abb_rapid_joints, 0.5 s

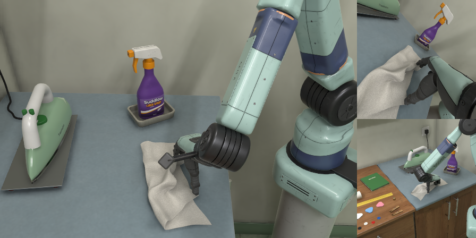R joints -69 27 23 115 -54 76 147, 173 358 29, 16 -7 -98, 90 -40 18, 96, tips 15 -13 123, 23 106 124, 6 106 125, -10 40 66, -22 39 59. Camera -288 812 635, 60 -56 -57, -68 -73 0
MoveAbsJ [-69.1,26.6,22.8,115.3,-53.5,76.2,146.6], vmax, fine, tool0;
g_MoveTo 96.0;
Set_thumb [15.3,-12.5,122.6];
Set_index [23.3,105.9,123.9];
Set_middle [6.4,106.1,125.2];
Set_ring [-10.1,40.3,65.9];
Set_little [-21.6,39.0,59.2];

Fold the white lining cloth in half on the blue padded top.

MoveAbsJ [-69.3,27.6,22.4,115.7,-54.5,75.4,147.7], vmax, fine, tool0;
Set_thumb [15.2,-13.1,122.4];
Set_index [23.4,106.7,124.0];
Set_middle [6.3,106.7,125.1];
Set_ring [-10.3,40.4,65.7];
Set_little [-21.4,38.9,59.4];
